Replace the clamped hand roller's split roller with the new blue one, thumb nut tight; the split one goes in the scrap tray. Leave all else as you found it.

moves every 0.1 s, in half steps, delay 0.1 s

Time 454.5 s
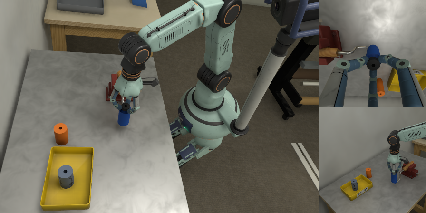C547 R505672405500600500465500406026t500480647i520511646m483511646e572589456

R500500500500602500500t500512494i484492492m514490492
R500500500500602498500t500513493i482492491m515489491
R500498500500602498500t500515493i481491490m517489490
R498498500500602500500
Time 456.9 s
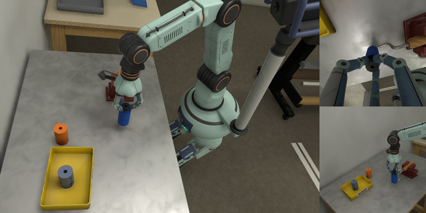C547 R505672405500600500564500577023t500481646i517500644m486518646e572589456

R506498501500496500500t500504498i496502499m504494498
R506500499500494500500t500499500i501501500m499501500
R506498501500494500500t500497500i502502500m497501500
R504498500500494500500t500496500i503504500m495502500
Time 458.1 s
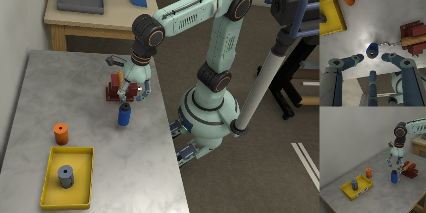C547 R508658406489599491555514583048t500468646i528516647m473516647e581585463

R518464516485478525500
R519464514487478525500
R519464514487480525500
R517464512489480525500
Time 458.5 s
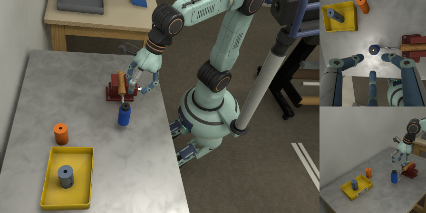C547 R511650409474594477536531588048t500468646i528516647m472516646e595583474

R517468512491482523500
R513478509494488519500
R507486507497494512500
R502492502499496506500
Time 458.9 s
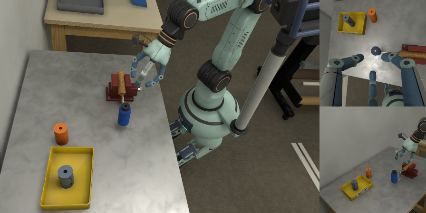C547 R514643411463587468520541589048t500468646i528516647m472516646e606583482

hold
hold
hold
hold
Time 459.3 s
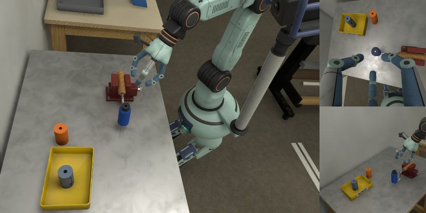C547 R514643411462586468518542589048t500468646i528516647m472516646e608583483

hold
hold
hold
hold
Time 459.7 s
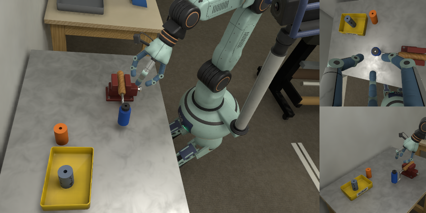C547 R514643411462587468518541589048t500468646i528516647m472516646e608583483

hold
hold
hold
hold
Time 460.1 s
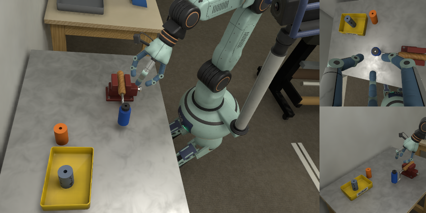C547 R514643411462587468518541589048t500468646i528516647m472516646e608583483

done
